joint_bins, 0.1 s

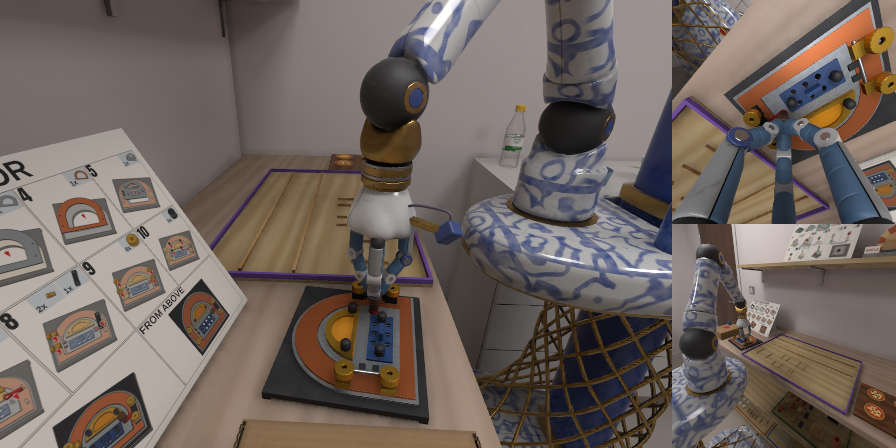R joints -41 29 -6 109 3 42 13, 418 262 65, 2 0 -100, 93 36 2, 0, tips 0 -7 147, 6 4 147, -7 4 147. Torso joints 550. Base. Camera 451 669 348, 5 -90 -42, -100 -6 1

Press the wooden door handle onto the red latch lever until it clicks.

128 129 128 128 128 127 128 0 128 129 127 127 128 127 129 127 127 128 128 128 128
